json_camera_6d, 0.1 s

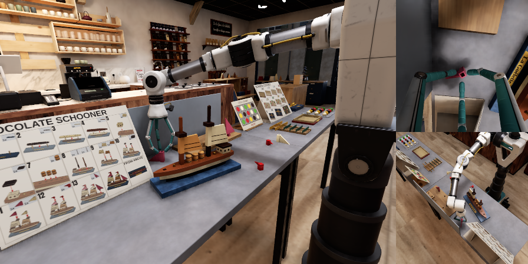R -162 77 871, 3 95 30, 38 26 -89, 31, tips 0 -23 199, 18 11 199, -19 11 198. Base. Camera 386, -3 -95 -30
{"arm": {"position": [-0.162, 0.077, 0.871], "rotation": [0.925, -0.143, 0.353, 0.379, 0.264, -0.887], "gripper": 0.031, "thumb": [0.000, -0.023, 0.199], "index": [0.018, 0.011, 0.199], "middle": [-0.019, 0.011, 0.198]}, "base": [0.000, 0.000, 0.000]}

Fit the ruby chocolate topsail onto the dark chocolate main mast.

{"arm": {"position": [-0.162, 0.090, 0.875], "rotation": [0.925, -0.143, 0.352, 0.379, 0.266, -0.887], "gripper": 0.032, "thumb": [0.000, -0.024, 0.200], "index": [0.020, 0.012, 0.200], "middle": [-0.021, 0.012, 0.199]}, "base": [0.000, 0.000, 0.000]}
